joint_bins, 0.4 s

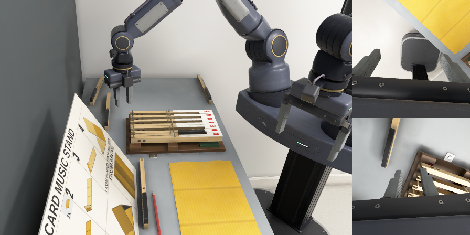R joints 14 39 -25 84 -1 48 68, 467 -465 877, 0 0 -100, -99 16 0, 32. L joints -26 19 -9 100 -17 68 24, 428 145 1057, 0 0 -100, 0 -100 0, 110. Torso joints 530. Base. Camera 1021 337 1444, -60 -59 -54, -73 68 7

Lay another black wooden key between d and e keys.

145 151 120 85 148 144 160 75 128 128 128 128 128 128 128 255 128 128 128 128
